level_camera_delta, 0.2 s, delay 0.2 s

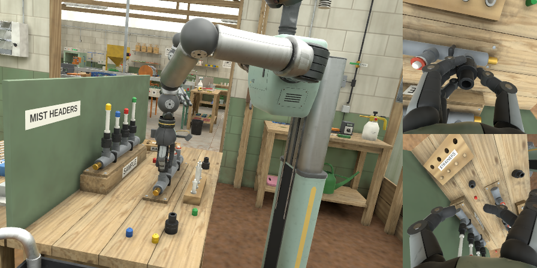R -131 200 1489, 0 100 0, 86 0 -51, 47, tips 0 -33 129, 23 103 129, 0 31 130, -23 103 129. L -98 370 1031, 1 100 0, -5 1 -100, 30, tips 0 19 143, 23 -16 144, 0 -29 147, -23 -11 143. Base. Camera 483, 3 22 97, 99 -12 0

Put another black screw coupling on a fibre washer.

R501500500500500500499t500500500i500500500m500500500r500500500 L498500502501597500485t500471484i500513495m500532489r500507497 B500500500
